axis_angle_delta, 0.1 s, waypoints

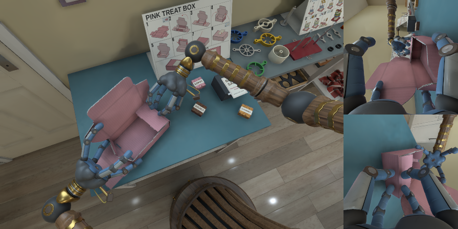R 636 -127 74, -7 82 -57, 67 46 58, 40, tips 0 -36 179, 22 -8 174, -9 24 175, -38 -3 180. L 617 84 119, 7 -100 4, -71 -8 -70, 195, tips 0 114 177, 100 0 180, 0 -100 179, -115 -2 176. Base. Camera 388 53 763, 26 -28 -93, -71 -71 2

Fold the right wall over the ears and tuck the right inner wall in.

right position: 0.0 0.4 0.2; rotation: -1.00 -0.09 0.00 9.3; gripper: 3.2; thumb: 0.0 0.2 0.0; index: -0.6 -0.3 -0.4; middle: -0.5 -0.5 -0.3; ring: 0.5 0.5 -0.1
left position: 0.0 -0.1 0.0; rotation: -0.97 0.16 -0.16 0.4; gripper: 19.3; thumb: 0.0 -0.1 0.1; index: 0.0 0.0 0.0; middle: 0.0 0.1 0.0; ring: 0.3 0.3 0.1
base: 0.0 -0.1 0.0
